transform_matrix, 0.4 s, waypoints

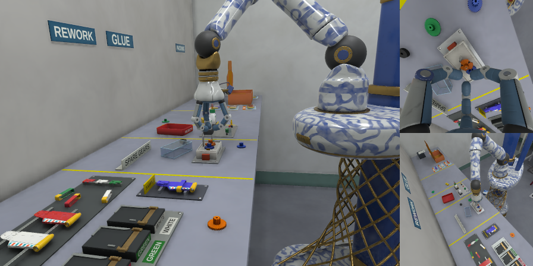R 475 -81 81, 1 0 -100, 11 99 0, 17, tips 0 -16 133, 14 8 132, -15 8 133. Base. Camera 746 699 282, -28 -93 -25, -95 30 -4
matrix: -0.993 0.114 0.007 0.475 0.114 0.993 -0.001 -0.081 -0.007 -0.001 -1.000 0.081; gripper: 0.017; thumb: 0.000 -0.016 0.133; index: 0.014 0.008 0.132; middle: -0.015 0.008 0.133
base: 0.000 0.000 0.000

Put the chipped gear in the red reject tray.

matrix: -0.994 0.106 0.005 0.475 0.106 0.994 -0.001 -0.081 -0.005 0.000 -1.000 0.037; thumb: 0.000 -0.017 0.133; index: 0.014 0.008 0.133
